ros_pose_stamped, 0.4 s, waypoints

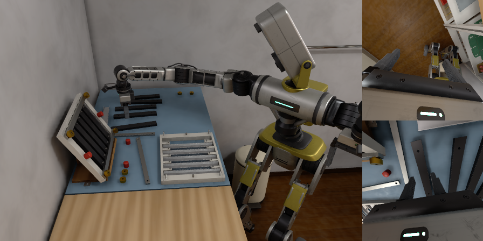R 381 -645 86, 0 0 -100, -56 -83 0, 40. L 300 300 222, 0 0 -100, -7 -100 0, 110. Base. Camera 1129 361 818, -64 -56 -53, -66 75 0
right_pose: {position: {x: 0.3806, y: -0.6448, z: 0.0858}, orientation: {x: -0.955, y: 0.295, z: 0.002, w: 0.002}}
right_gripper: {position: 0.0400}
left_pose: {position: {x: 0.2999, y: 0.3000, z: 0.2220}, orientation: {x: 0.999, y: -0.034, z: 0.002, w: 0.001}}
left_gripper: {position: 0.1100}
base: {forward: 0.0000, left: 0.0000, turn_left: 0.000}

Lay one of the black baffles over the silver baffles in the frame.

right_pose: {position: {x: 0.3800, y: -0.6451, z: 0.0159}, orientation: {x: -0.955, y: 0.295, z: 0.001, w: 0.000}}
left_pose: {position: {x: 0.2999, y: 0.3002, z: 0.2222}, orientation: {x: 0.999, y: -0.034, z: 0.002, w: 0.001}}
